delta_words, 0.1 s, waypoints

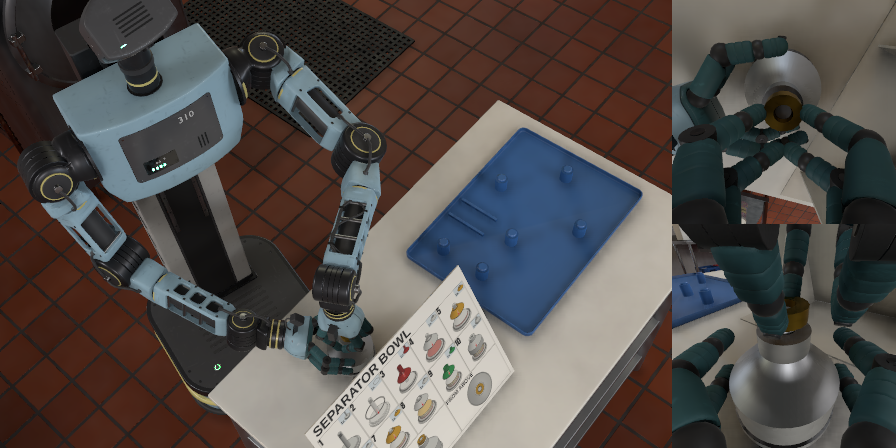R -115 1572 762, 98 17 -10, -10 0 -100, 84, tips 19 -50 131, 19 50 131, -19 52 131, -19 -52 131. L -121 1518 744, 0 100 0, 94 0 -35, 26, tips 19 20 130, 19 -22 131, -19 -7 127, -19 7 127. Base. Camera 1627, -8 83 56, 100 9 0

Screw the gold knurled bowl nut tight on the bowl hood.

R left 1 tipaway 0 open 1t500500500i500500500m500464497r500539496 L left 8 down 2 away 6 cw 35 close 15t500490497i500517494m500502499r500498499 B500500500
